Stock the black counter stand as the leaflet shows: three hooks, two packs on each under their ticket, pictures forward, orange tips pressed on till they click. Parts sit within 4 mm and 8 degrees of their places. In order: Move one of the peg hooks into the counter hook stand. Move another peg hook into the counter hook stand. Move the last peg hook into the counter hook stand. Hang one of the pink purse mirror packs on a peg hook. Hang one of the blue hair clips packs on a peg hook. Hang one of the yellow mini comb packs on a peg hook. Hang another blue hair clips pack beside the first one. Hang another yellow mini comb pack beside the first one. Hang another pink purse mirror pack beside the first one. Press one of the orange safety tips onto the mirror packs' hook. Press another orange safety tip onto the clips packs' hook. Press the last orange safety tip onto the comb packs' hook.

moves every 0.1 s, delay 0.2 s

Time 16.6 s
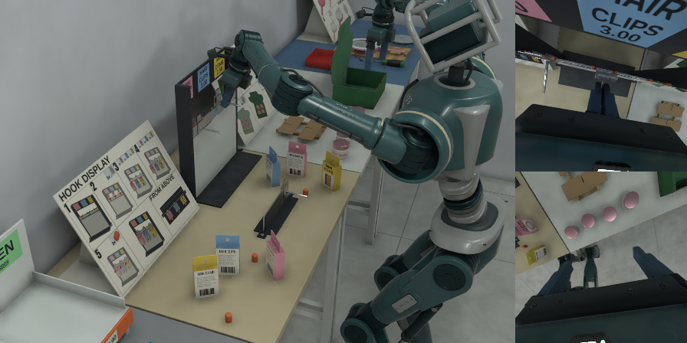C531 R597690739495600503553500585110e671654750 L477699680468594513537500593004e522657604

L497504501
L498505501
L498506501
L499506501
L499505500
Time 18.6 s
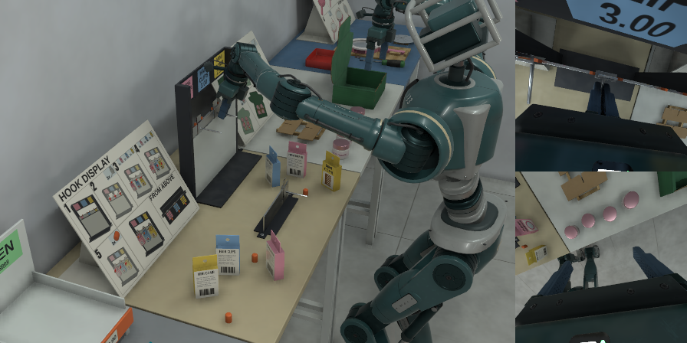C531 R597690739495600503553500585110e671654750 L475709681469594512536500593004e522661605

hold
hold
L500500500500500500512
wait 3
L500499500500500500510
L503491499
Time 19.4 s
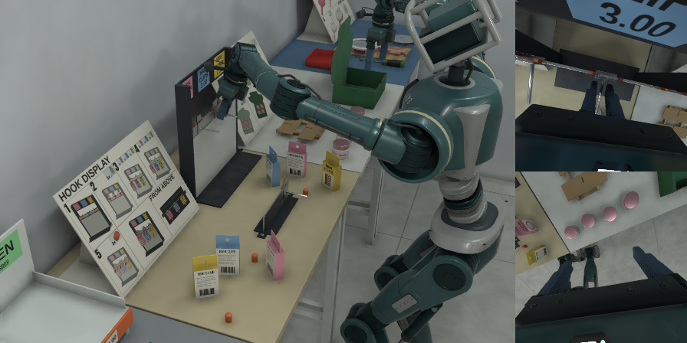C531 R597690739495600503553500585110e671654750 L475709681469594512536500593016e522661605

L510483496
L527480489500500501500
L543483482501500502500
L551494475
L552507471501500501500
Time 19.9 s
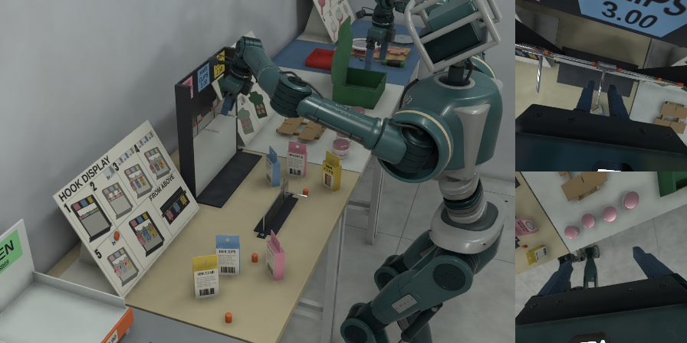C531 R597690739495600503553500585110e671654750 L483702678467594512536500593026e521655597

L545523468501500502500
L538535466501500502500e497505466
L536541464501500502500e498507470
L536542464501500502500
L535541465501500502500
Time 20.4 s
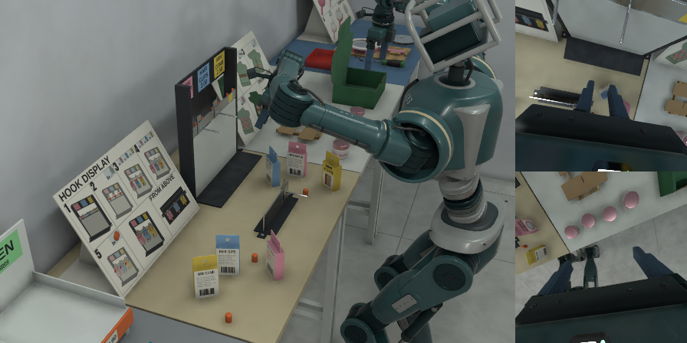C531 R597690739495600503553500585110e671654750 L507712662463592515536500593026e520655577

L535542465501500503500
L531542470501500503500
L525542476
L514535486500500501500
L505527495
